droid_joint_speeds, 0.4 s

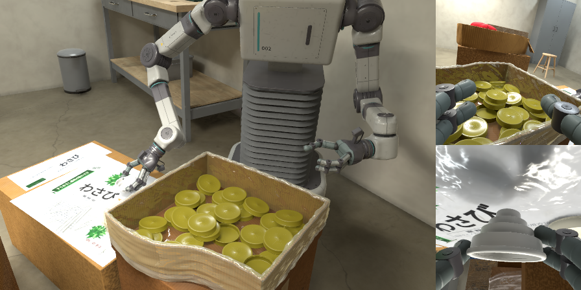R joints 11 56 -41 97 -22 -64 24, 512 -519 392, 48 -58 -66, 71 70 -9, 59, tips 0 -41 145, 12 31 146, -12 38 146. L joints 9 13 3 119 96 -59 23, 584 120 629, 47 -88 0, -87 -47 15, 61, tips 0 40 146, 12 -38 147, -12 -38 147. Torso joints 50. Camera 1503 24 1122, -87 -18 -46, -21 98 1

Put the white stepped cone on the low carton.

[0.02, -0.05, -0.02, -0.07, -0.03, 0.03, 0.01, 0.65, 0.000, 0.000, 0.000, 0.000, 0.000, 0.000, 0.000, 0.000, 0.000, 0.00, 0.00, 0.00, 0.00, 0.00, 0.00, 0.00, 0.52, 0.000, 0.000, 0.000, 0.000, 0.000, 0.000, 0.000, 0.000, 0.000, 0.000]
